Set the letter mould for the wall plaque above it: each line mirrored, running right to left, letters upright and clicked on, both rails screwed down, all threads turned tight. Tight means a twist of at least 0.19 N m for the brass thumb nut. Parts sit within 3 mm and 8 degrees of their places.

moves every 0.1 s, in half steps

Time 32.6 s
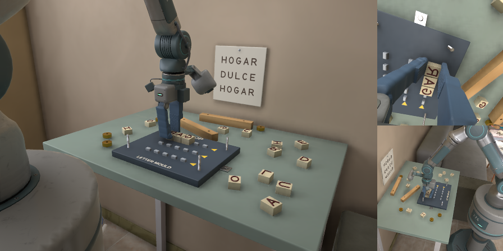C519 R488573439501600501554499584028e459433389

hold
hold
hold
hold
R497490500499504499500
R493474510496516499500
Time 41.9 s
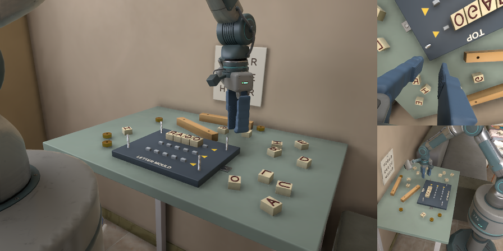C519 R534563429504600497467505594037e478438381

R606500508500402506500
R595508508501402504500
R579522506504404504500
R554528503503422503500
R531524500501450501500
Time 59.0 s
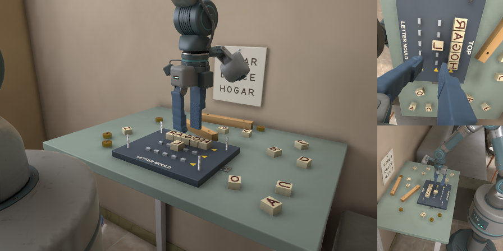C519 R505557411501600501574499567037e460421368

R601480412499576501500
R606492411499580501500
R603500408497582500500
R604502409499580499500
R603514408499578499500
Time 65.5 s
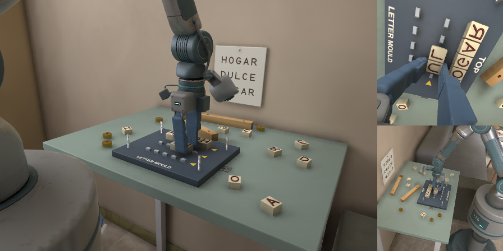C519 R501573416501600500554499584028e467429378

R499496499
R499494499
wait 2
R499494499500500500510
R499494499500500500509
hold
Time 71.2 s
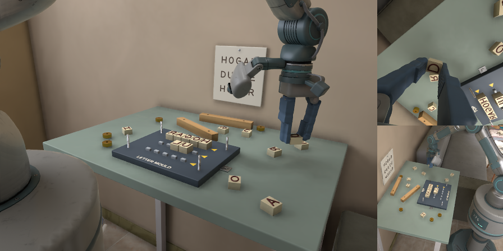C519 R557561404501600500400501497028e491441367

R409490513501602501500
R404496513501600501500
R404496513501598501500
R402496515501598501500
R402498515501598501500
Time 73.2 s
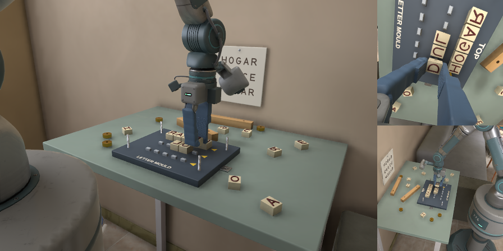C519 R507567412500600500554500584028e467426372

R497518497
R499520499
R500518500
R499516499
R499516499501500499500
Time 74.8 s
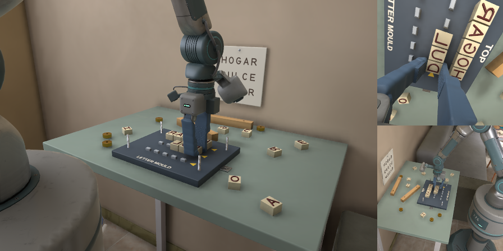C519 R507573412501600501554499584036e469429375

hold
R499494499
R499482499
R500466500500492500500
R500438500500466500500
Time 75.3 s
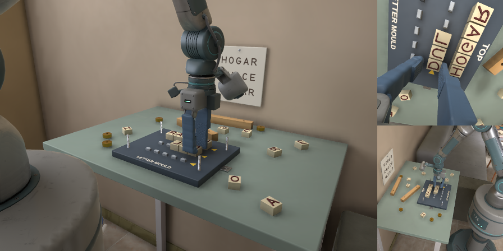C519 R507569412501600501552499585037e468427373

R500420500500436500500
R499426499500410500500
R497450497499394499500
R499476499499386499500
R500490500500386500500
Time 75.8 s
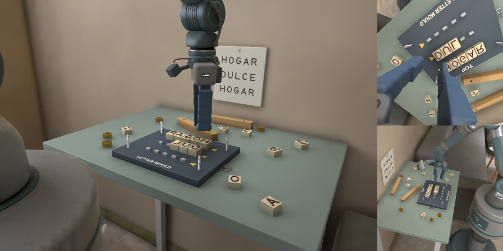C519 R507555412502600501478500598037e461421367

R506498506499386501500
R517500514499386501500
R542498540500386500500
R566498564500386500500
R583498581500386500500
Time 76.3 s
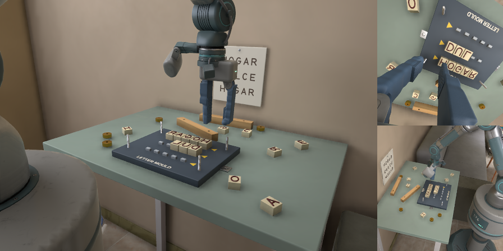C519 R515555420500600501406500534037e466425372

R590502589499384499500
R592510591500386500500
R591526590500386500500
R587548583501388499500
R577562573503394497500
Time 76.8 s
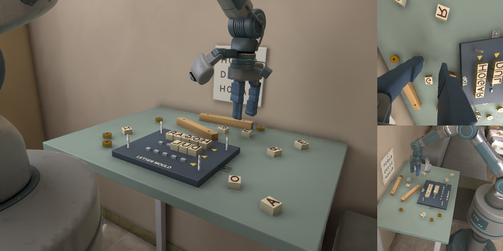C519 R538561443499600499421499439037e481445387

R552554550503420497500
R528534529501450499500
R510512510500478497500
hold
hold
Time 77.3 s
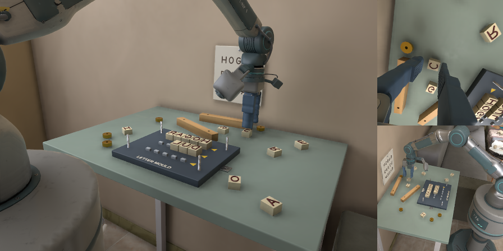C519 R545569451500600499452499412037e487458393

hold
hold
R497506497503500500500
R497516497
R499526496
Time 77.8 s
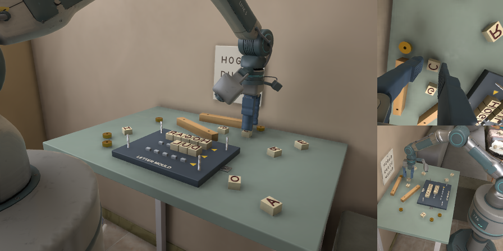C519 R545572451500600500452500413037e487458393

R499528496
R499526499
R499518499
R499510499
R499504499
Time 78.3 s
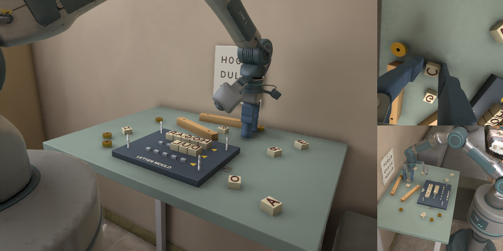C519 R545577451500600500451500413037e489461394

hold
hold
R499496499500500500479
hold
hold
hold
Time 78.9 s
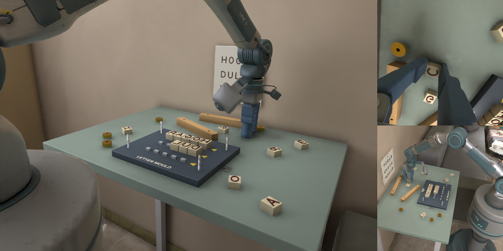C519 R545577451500600500451500413029e489462394

hold
hold
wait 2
R497482497500512500500
R493464496500530500500
R482438490500562500500
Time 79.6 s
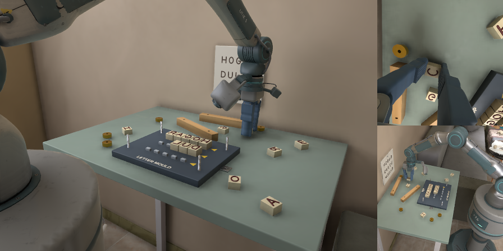C519 R545575451500600500444500417028e488460394

R468426484500588500500
R452438477500604500500
R437466470500608500500
R423490464499608501500
R414496461499606501500
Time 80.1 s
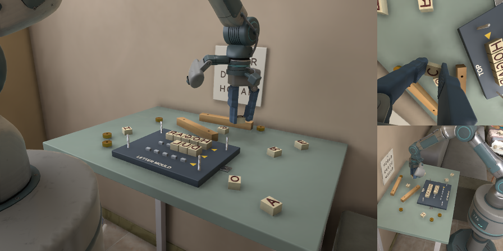C519 R532564445501600500401501489028e479444388

R410496459501606501500
R409496458501606501500
R407496457501606501500
R407498457499606501500
R409496458499606501500
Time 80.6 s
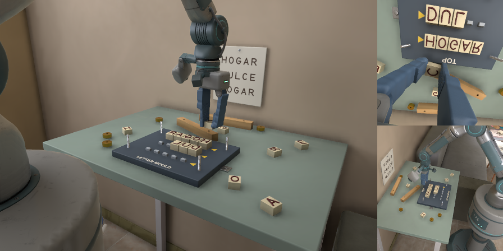C519 R509564435501600500432500573028e467432383

R411496458500604500500
R418498462500604500500
R427500465500604500500
R444506474499604501500
R459512481500600500500
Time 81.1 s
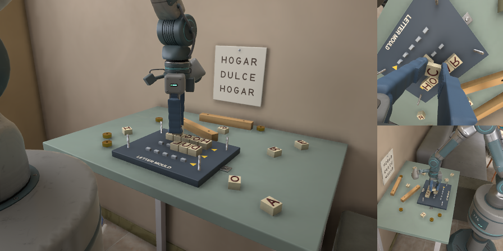C519 R490564426501600500517500599028e457425378

R476512487500576500500
R487508493500548500500
R494502494500522500500
hold
hold
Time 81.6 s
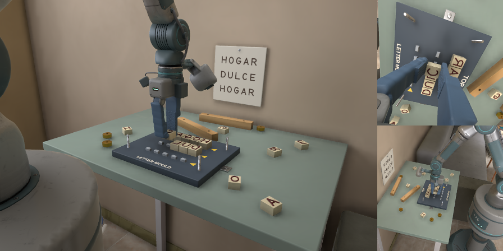C519 R487567424500600499554500584028e457425379

hold
R500506500
R500516500501502499500
R499520499
R497520497
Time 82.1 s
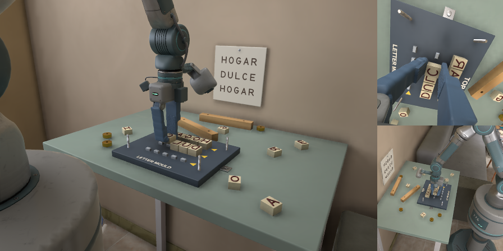C519 R487570424501600500554500584028e458426380

R499516499
R499516499
R499518499
R497522497
R499520499
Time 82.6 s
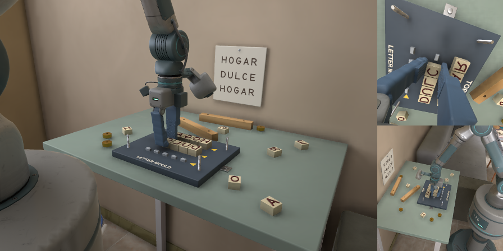C519 R487573425501600499554500584028e459428383

R499518499503500500500
R497506497
R497496497
R497494497
hold
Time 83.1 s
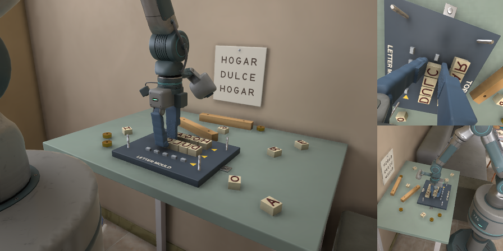C519 R487573425501600500554499584028e459428382

hold
R497492497500500500510
R499492499500500500509
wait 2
R499496496
R499498496
R500490497
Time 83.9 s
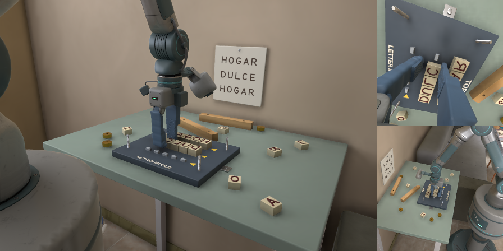C519 R487572425501600500554499584037e459428382

R499476499500498500500
R500450500500478500500
R500424500501450499500
R499418499500420497500
R497436497500398497500
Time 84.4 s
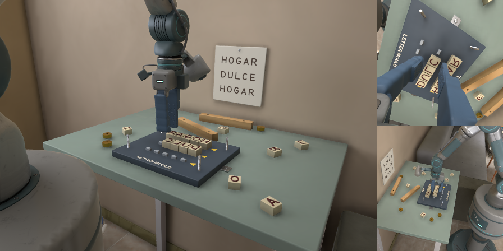C519 R487560425502600501526499597037e453421374

R499462499497388497500
R501484499497384497500
R507494499497384497500
R516498499497388497500
R544498499497394497500
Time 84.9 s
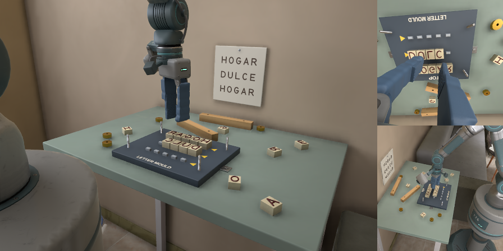C519 R489555425504600501433502574037e452420372

R578498499497398497500
R609498503497402497500
R624498504497406497500
R630498504496406496500
R633498501494404494500
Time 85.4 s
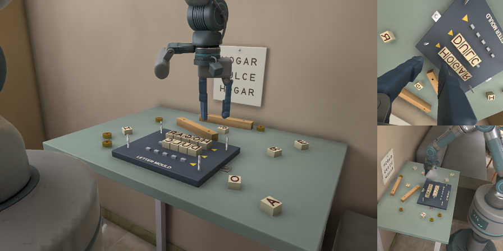C519 R515555427504600502400504498037e465426374

R633498501496402493500
R633498504496400493500
R633498504494400494500
R633498504494398494500
R633504504494398494500
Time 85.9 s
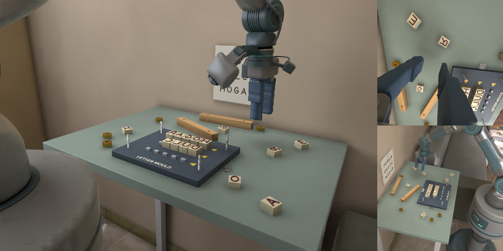C519 R549555428505600502438505422037e483439377

R631516503494398491500
R626536503494396491500
R617558503494396491500
R592562502494412494500
R558546502497440494500
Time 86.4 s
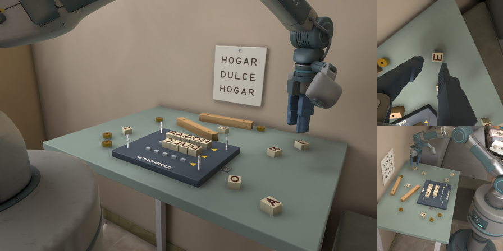C519 R580566429506600502520501402037e502464380

R525520503500466494500
R506504500500486494500
hold
R499498499
hold
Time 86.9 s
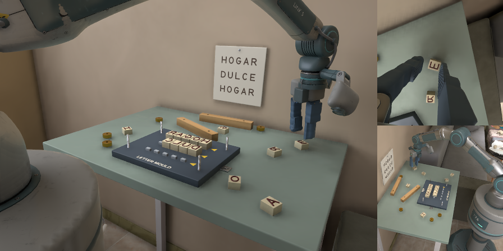C519 R583569430509600503535500406037e503468381

R499500499
R501506496500502500500
R503516494
R504524496
R503528497
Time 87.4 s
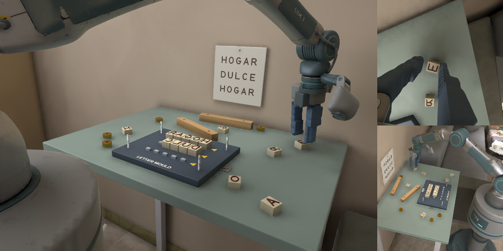C519 R584572430508600503534500406037e504470381

R501526499
R499520499
R497508500
R497504500
hold
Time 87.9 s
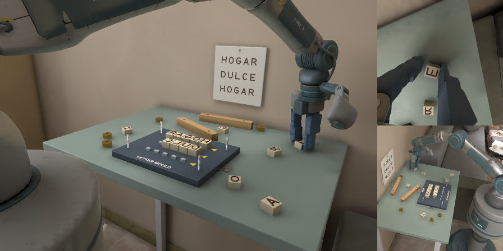C519 R584577430509600503534500406037e505473382

hold
hold
R497496497500500500479
hold
hold
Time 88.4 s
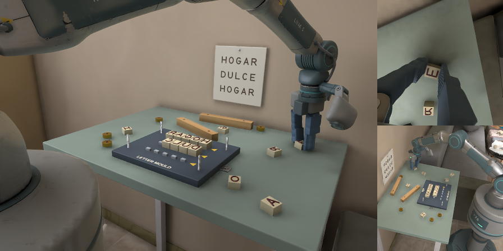C519 R584577430508600503534500406028e505473382

hold
hold
hold
R497482497501512501500
R492462497504528501500
R479432498506558503500
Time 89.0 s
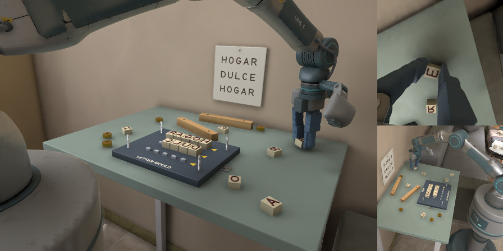C519 R584574430508600503526501403028e505471381

R463416497506586506500
R442426498506602509500
R424452499507604510500
R407478499506604509500
R397490497506604509500
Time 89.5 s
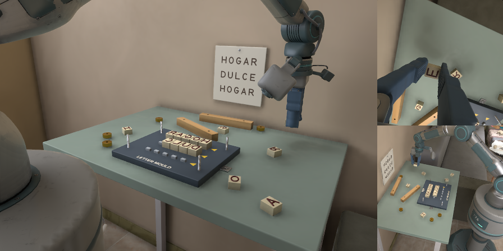C519 R569560430506600503445506417028e495453379

R388496497506602509500
R388496497506602509500
R388496497504600510500
R388498497503600511500
R388498497501600510500
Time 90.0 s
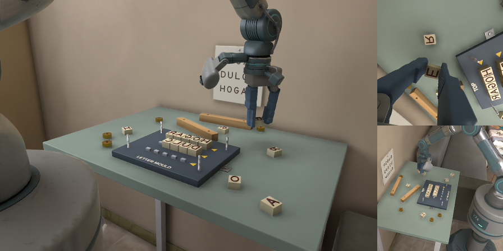C519 R541560429502600503400503490028e481439378

R388496497501600510500
R390496499501598507500
R390496499500596508500
R388498497500596508500
R390498496500596508500
